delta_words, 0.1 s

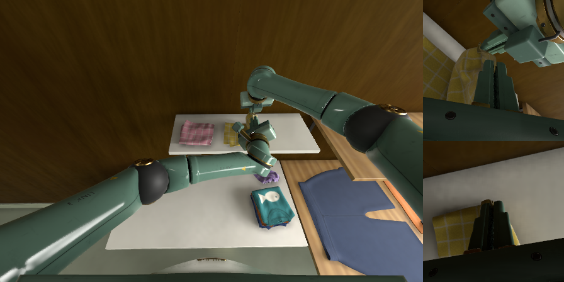R 172 434 571, 11 86 50, 99 -12 -1, 3. L 159 411 472, 14 16 98, 79 -61 -2, 3. Base. Head 0 48. Camera 1694, 0 74 67, 100 0 0

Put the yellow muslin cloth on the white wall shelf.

R left 9 down 2 near 1 cw 1 tipleft 2 close 1 L left 14 down 2 near 1 cw 1 tipright 2 close 3 B500500500
